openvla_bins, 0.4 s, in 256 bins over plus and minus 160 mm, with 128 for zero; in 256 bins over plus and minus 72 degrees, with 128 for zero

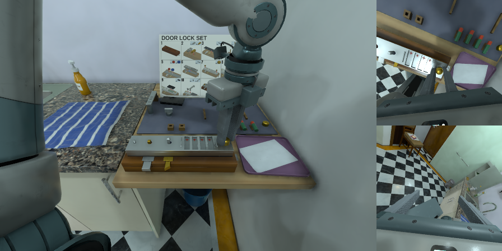R -73 96 -269, -86 42 28, -34 -90 29, 128. L 103 33 387, 0 78 63, 87 -31 39, 24. Base. Head 22 39. Camera 348, 0 -78 -63

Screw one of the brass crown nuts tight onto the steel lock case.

128 128 128 128 128 128 255 128 128 127 128 171 162 23 128 128 128 128 128
